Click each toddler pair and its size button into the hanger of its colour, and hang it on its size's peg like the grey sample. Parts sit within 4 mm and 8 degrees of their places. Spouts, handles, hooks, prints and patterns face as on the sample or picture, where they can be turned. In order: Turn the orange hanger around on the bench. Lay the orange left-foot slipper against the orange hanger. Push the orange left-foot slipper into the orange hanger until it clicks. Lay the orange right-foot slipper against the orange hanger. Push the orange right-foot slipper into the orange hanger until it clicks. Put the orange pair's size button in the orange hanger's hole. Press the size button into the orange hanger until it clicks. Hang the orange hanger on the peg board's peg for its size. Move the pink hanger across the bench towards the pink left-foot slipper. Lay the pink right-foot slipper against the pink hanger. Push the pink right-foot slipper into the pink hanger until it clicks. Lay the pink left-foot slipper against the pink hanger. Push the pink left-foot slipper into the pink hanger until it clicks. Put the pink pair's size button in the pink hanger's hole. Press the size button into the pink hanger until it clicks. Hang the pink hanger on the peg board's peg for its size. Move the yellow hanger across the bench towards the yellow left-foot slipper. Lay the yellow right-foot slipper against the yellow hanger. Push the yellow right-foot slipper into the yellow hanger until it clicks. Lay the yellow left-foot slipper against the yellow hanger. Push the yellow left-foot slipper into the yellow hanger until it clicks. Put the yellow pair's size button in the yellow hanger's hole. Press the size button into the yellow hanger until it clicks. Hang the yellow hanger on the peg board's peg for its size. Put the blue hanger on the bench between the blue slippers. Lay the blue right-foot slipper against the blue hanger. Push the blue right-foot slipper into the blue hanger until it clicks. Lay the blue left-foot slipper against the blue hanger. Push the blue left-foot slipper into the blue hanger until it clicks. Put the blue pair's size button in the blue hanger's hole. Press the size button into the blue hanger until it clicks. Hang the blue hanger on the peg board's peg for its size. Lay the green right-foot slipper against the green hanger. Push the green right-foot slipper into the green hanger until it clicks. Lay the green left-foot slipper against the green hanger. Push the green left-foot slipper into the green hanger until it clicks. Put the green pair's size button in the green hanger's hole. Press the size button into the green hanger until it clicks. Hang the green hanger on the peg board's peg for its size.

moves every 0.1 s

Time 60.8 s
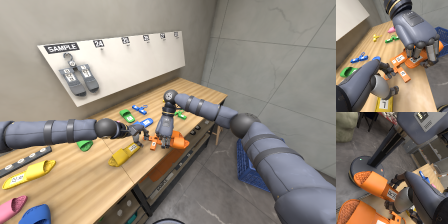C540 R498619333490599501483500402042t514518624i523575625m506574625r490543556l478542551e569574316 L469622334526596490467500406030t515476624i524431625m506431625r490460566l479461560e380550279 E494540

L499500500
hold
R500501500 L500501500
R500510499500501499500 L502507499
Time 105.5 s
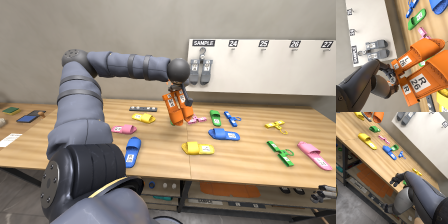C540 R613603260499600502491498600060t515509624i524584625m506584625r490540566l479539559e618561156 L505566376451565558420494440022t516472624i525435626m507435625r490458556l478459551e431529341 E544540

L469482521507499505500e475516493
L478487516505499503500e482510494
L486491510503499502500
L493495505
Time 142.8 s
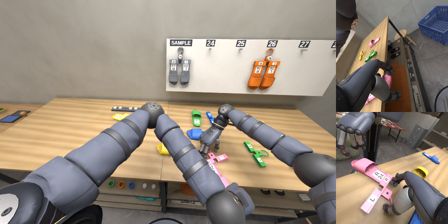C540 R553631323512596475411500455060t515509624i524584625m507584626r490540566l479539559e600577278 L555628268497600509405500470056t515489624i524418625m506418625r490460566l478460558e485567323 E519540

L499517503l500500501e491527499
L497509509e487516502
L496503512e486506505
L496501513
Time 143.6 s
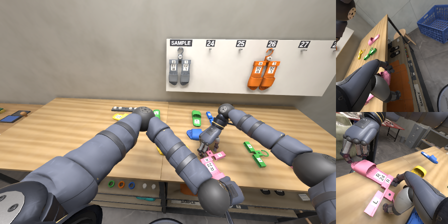C540 R553631324511596476410500457060t515509624i518583625m506585626r490540566l479539559e599577279 L552631276498600509404500473058t515489624i524418625m512413625r490460566l479461560e476573325 E519540

L494501521m494506500
Ri508502500 L494501523m492509500
Ri509502500 L493502524m490512500
Ri511501500 L493502525m489516499
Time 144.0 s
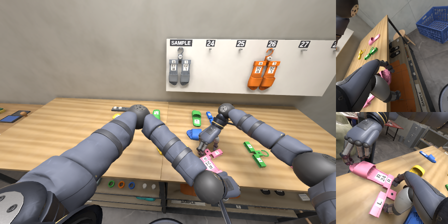C540 R552630325510597477409500459062t515509624i516587625m505586626r490540566l479539559e599577279 L551631280499600508403501476061t515488624i524418625m515407626r490460566l479461560e471572327 E519540

Ri512499501 L494502522502494501500m487519498
Ri513498501 L495502518m486523498
Ri514497501 L497502511i499500500m485525497
Rt502501500i512500501m501499499 L500503504m484528496
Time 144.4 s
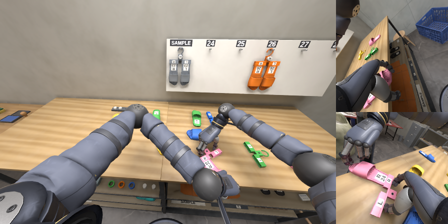C540 R552630325510597477409500459062t514510624i516587625m505587626r490540566l479539559e599577279 L551631280499600508403501477060t515488624i524419625m515408626r490460566l479461560e470572327 E519540

Rt502506500i508498501m501497499r500500499 L501504499m485529495
Rt501511500i507495501m501494499r500500497l500500497 L501503497m487528494
Rt501512499i507492500m501493499l501500497 L501502497m491523494e514500495
Rt500494500i507497500m501500500r500500502l500500501 L502501496m495513496
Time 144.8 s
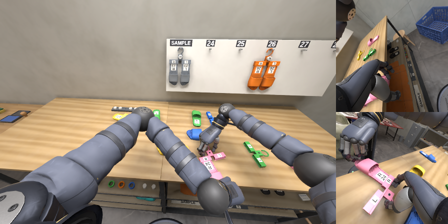C540 R553630324511597476409500458046t516521624i517582625m505581624r490540563l479539557e600577279 L553632274498600509403500474046t515488624i523418625m503437620r490460566l479461560e476574325 E519540

Ri507501500r500500502l500500502 L503501495m496502500
Rt499489501i507503501m501503501r500500502 L503501492m497494503
Rt500496500i507503500r500500501l500500501 L504500490m497489504e510513492
Rt500499500i506503500 L504500489m498486504e508518491
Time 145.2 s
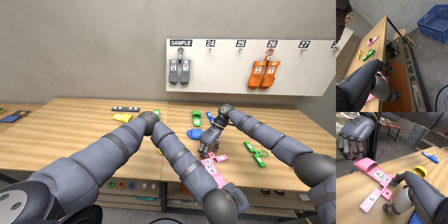C540 R553631323512596475410500456060t515509624i524583625m506584625r490540566l478539559e600577278 L554632270497599510404500471048t515488624i523418625m500432622r490460566l479461560e481577322 E519540

Ri506502500 L502500493m499486504e505513493
Ri503501500 L501500497m502489503
Ri501500500 Lm505492501
Rm500501500 Lm505494500
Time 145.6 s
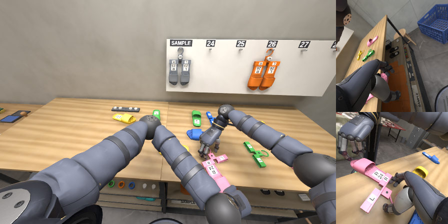C540 R553631323512596475410500455060t515509624i527585625m506584625r490540566l478539560e600577278 L555632269497599510404500471055t515488624i523418625m502419625r490460566l479461560e482580321 E519540

Ri497500500 Lm504498500
R499496501m501501500 L500495499t500502500i500498500m503498500e500501500
R498488503i497500500 L500486499e499507498
R498476505501503499500 L500476498t500502500i500498500e499511497
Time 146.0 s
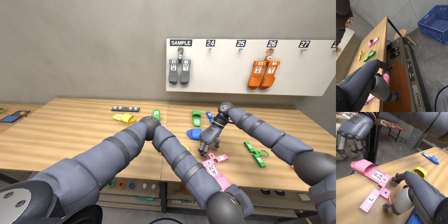C540 R553628323512596475410500456061t515509624i524585625m507585625r490540566l478539560e599576279 L555628268497599510404500470059t515490624i523417625m507416625r490460566l479461560e482581320 E519540

R498467507501507499500 L499466499e500509497
R503468510503515497500m499500500 L493464510498499499500e489500505
R514476514505527494500 L482472530496497498500
R522485516505535493500 L472481546494496497500
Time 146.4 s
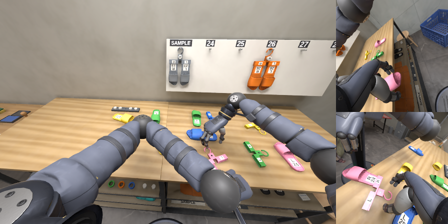C540 R557615329511597477401508485061t515509624i524585625m506585625r490540566l478539560e604570277 L549614277499600506405501468060t515490624i523416625m507415625r490460566l479461560e475582323 E519540

R524491516506537493500 L468486552492496496500
R523494515506537492500e526490477 L467489553492495496500
R523494514506537493500e523488479 L467492553492495496500
R522495513506538493500e521490478 L468495553491495496500
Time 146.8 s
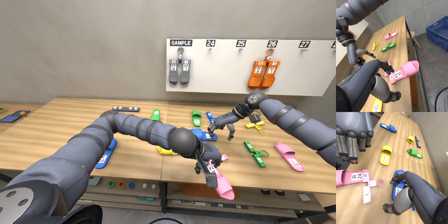C540 R567613335510597479410518541061t515509624i524585625m506585625r490540566l478539560e616566267 L536610299505600493408502461060t515490624i523416625m507415625r490460566l479461560e443580328 E519540

R521496512505538493500e517491481 L468499554491494496500
R521497512505538494500e514490484 L467502554491494497500
R521498512505538494500e511489487 L467504553492495497500
R520499512505538494500 L470505549493496497500
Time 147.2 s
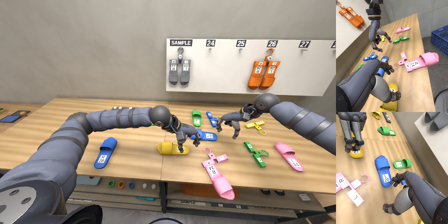C540 R576612341508598481449520584061t515509624i524585625m506585625r490540566l478539560e622561260 L522611322511598481411501454060t515490624i523416625m507415625r490460566l479461560e417578323 E519540

R520499512505538494500 L475505542494497498500
R520500512505538494500 L481504533496498499500
R520500513505538495500 L486502524498498500500
R520502513504538495500 L492501513499499500500
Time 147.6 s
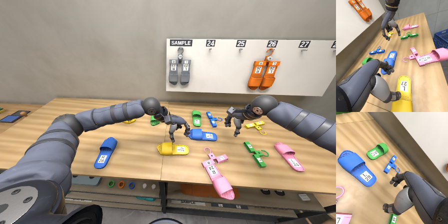C540 R585612346506599484504515599061t515509624i524585625m506585625r490540566l478539560e623559259 L514612335514596476413500451060t515490624i523416625m507415625r490460566l479461560e409577319 E519540

R521503513504538495500 L497501505
R521504513504538495500e488497516
R522505513504538495500e485498519
R523504514504539496500e482502521
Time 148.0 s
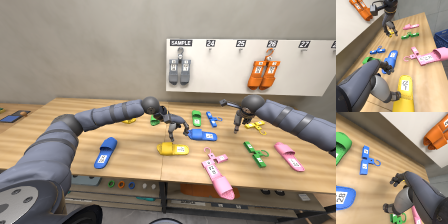C540 R595613352505599487558508581061t515509624i524585625m506585625r490540566l478539560e618558266 L514612336514596476413500451060t515490624i523416625m507415625r490460566l479461560e408577319 E519540

R524505515504538496500e480503521
R523506515503535496500e476503524
R522505513503531497500
R518504511502524498500
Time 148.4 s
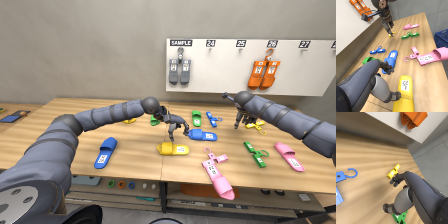C540 R605616358503599490590501543061t515509624i524585625m506585625r490540566l478539560e609560275 L514612335514596476413500451060t515490624i523416625m507415625r490460566l479461560e408577318 E519540

R514504508501517499500
R509502505501510499500
R504501502
R501500501
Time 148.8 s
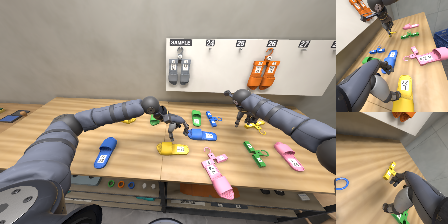C540 R608617360503599490595500531061t515509624i524585625m506585625r490540566l478539560e604561279 L514612335514596476413500451060t515490624i523416625m507415625r490460566l479461560e408577319 E519540

R500500500500500500500
hold
B500500496
B500500484
B500500466
